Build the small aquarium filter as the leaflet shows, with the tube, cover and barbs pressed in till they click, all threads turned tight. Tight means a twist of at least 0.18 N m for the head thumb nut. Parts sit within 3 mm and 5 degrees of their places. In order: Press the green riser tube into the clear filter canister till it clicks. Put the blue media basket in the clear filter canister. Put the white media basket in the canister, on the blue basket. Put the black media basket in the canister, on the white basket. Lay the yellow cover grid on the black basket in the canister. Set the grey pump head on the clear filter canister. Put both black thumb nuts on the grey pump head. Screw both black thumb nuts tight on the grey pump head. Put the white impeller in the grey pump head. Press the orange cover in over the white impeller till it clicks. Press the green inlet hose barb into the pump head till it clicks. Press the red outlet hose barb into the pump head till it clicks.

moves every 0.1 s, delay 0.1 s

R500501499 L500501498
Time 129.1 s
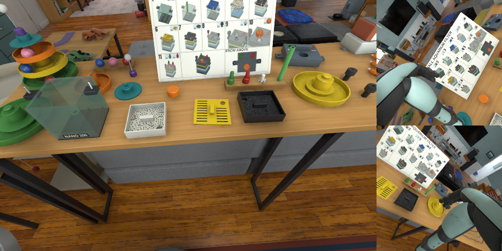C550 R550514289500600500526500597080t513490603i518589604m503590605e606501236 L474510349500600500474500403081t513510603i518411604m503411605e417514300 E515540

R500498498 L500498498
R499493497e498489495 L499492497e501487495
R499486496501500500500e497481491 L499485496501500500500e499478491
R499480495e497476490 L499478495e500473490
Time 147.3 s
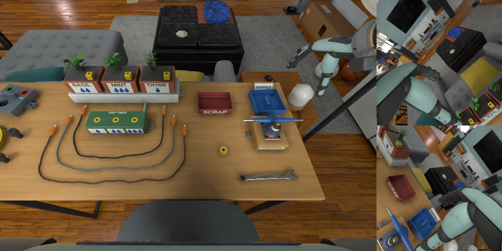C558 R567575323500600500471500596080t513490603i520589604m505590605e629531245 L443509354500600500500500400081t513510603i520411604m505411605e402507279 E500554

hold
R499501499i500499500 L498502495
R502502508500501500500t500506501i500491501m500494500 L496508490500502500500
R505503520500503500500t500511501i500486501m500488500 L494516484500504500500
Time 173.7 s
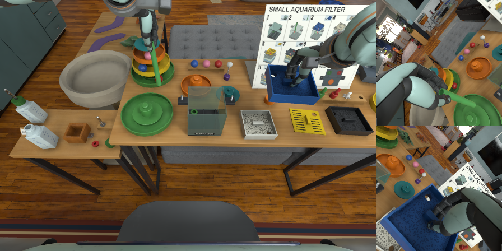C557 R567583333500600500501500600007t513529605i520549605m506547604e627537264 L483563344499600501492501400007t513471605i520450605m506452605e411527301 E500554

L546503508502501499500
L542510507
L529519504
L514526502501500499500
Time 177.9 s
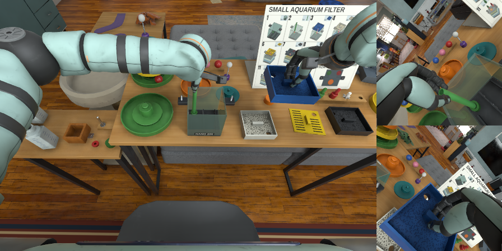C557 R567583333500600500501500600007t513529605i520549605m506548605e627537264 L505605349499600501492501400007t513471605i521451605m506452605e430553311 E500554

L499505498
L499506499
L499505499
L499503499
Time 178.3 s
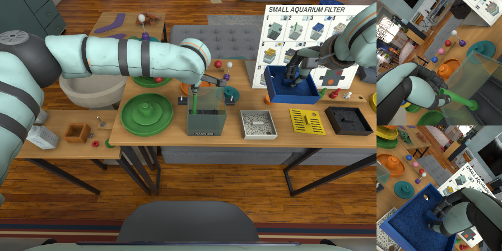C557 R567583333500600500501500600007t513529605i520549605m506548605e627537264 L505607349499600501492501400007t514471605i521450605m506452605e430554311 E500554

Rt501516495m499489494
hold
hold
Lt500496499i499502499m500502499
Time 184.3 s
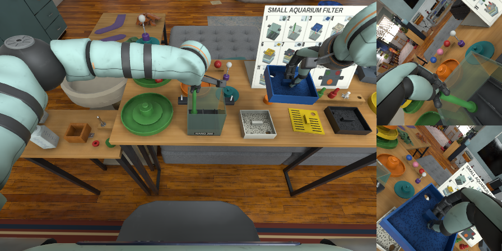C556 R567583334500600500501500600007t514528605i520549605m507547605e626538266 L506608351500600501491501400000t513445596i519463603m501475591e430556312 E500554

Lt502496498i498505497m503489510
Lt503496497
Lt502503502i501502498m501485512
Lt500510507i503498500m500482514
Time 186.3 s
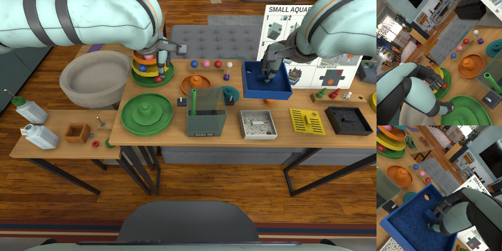C557 R545580336501600500500500600007t514529605i520549605m507547605e613538286 L477582343501600501493501400034t512484604i520437606m505437606e400538298 E500554

R452498504 L450501487499499501500
R453504504500499500500 L451502487
R455511504500498499500 L451504488500499500500
R463521504 L453504489500499500500
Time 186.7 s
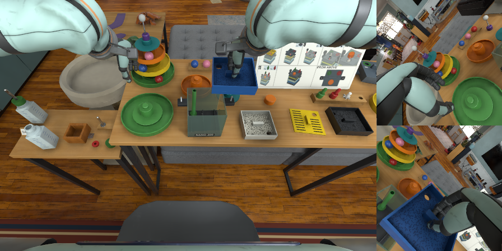C557 R524581339502600498498502600007t514529605i520549605m506547605e595538300 L456582338501600501494501400034t512484604i520437606m505437606e383538283 E500554

R473529503500499500500 L456504489
R486532501 L463503490499499501500
R496529499 L470502492
R501523498 L478501494
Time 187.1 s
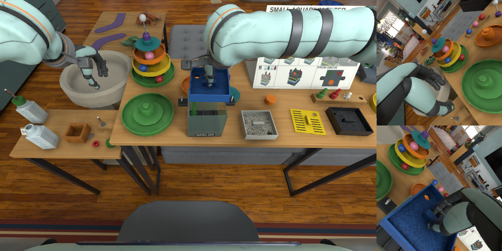C557 R514593340503600498497502600007t514529605i520549605m506547605e588545305 L438583334500600500495500400034t512484604i520437606m505437606e374537267 E500554

R502516499 L485501495
R501509499 L492502497
L498501499
hold
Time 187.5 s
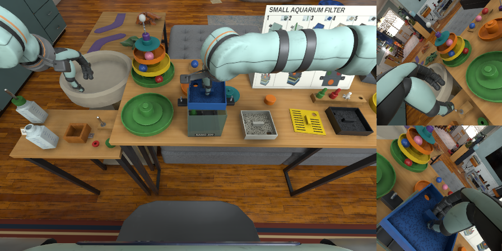C557 R514598340503600498497502600007t514529605i520549605m506547605e588548306 L431584333500600500495500400034t512484604i520437606m505437606e372536262 E500554

hold
hold
hold
R502500499 L502500498
R502500498 L503500498
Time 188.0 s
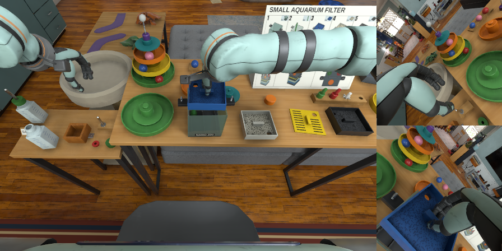C557 R514598340503600498497502600007t514529605i520549605m506547605e588548305 L431584333500600500495500400034t512484604i520437606m505437606e372536262 E500554

L503501499
R501501499
hold
hold
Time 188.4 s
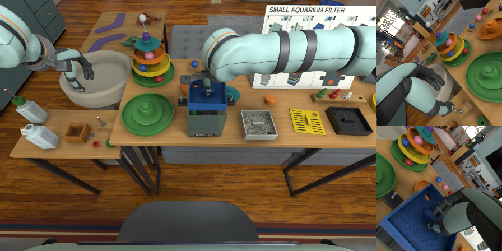C557 R514598340503600498497502600007t514529605i520549605m506547605e588548305 L432584333500600500495500400034t512484604i520437606m505437606e372536263 E500554

R501501498499498501500
R502501497498494503500
R503502497498492504500
R502504498
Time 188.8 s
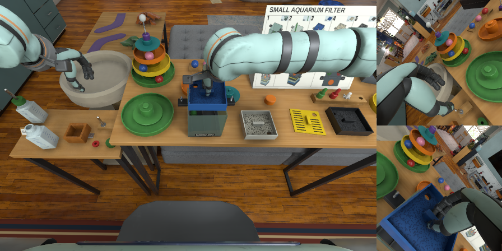C557 R514598339500600496491504600007t514529605i520549605m506547605e591550304 L432584333500600500495500400034t512484604i520437606m505437606e372536263 E500554

R502506499
R501507499
R500506499
R500506499
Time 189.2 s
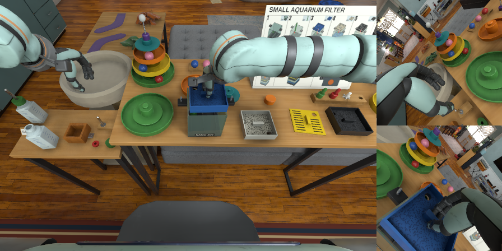C557 R514601339499600496488504599007t514529605i520549605m506547605e591552304 L432584333500600500495500400034t512484604i520437606m505437606e372536263 E500554

R501506499
R501506499
R501506498
R501506498m498491496
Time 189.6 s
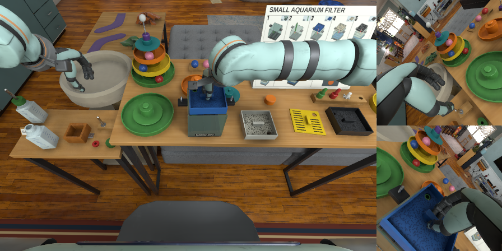C557 R514603339499600496489504599007t514529605i520549605m506547605e591553304 L432584333500600500495500400034t512484604i520437606m505437606e372536263 E500554

R501506499
R501506499
R501506499
R501506499
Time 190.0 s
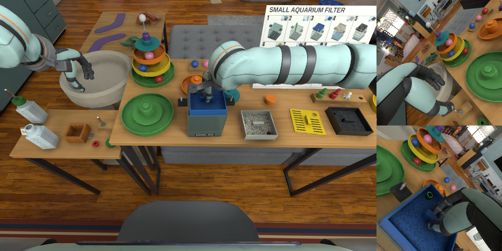C557 R514606339499600496489504599007t514529605i520549605m505548605e592555304 L432584333500600500495500400034t512484604i520437606m505437606e372536263 E500554

R501506499
R501506499
R501506498
R501506498
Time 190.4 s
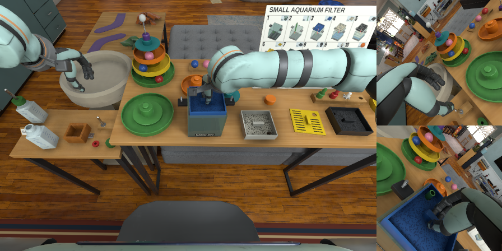C557 R514608339499600496489504599007t514529605i520549605m505548605e591557304 L432584333500600500495500400034t512484604i520437606m505437606e372536263 E500554

R501506499
R501506499
R501506499
R501506499
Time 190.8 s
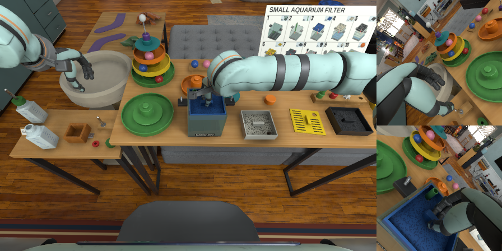C557 R514610339499600496489504599007t514529605i520549605m505548605e591558304 L432584333500600500495500400034t512484604i520437606m505437606e372536263 E500554

R501506499
R501506499
R501506499
R501506499
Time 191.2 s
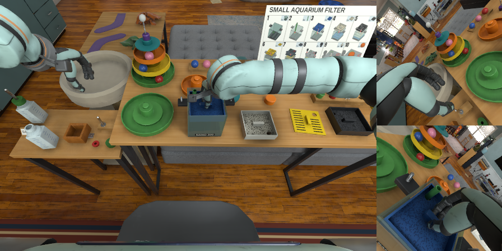C557 R514613339499600496489504599007t514529605i520549605m505548605e591560304 L432584333500600500495500400034t512484604i520437606m505437606e372536263 E500554

R501506499
R501506499
R501506499
R501506499t499516494i499494498m500491496
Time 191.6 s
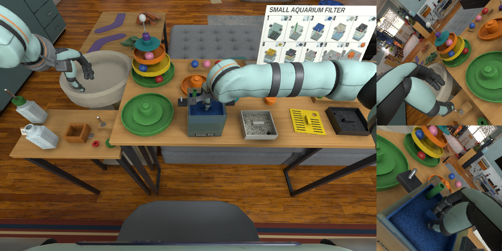C557 R514615339499600496489504599007t514529605i520549605m505548605e591562303 L432584333500600500495500400034t512484604i520437606m505437606e372536263 E500554

R501506499
R501506498
R501506498
R501506499
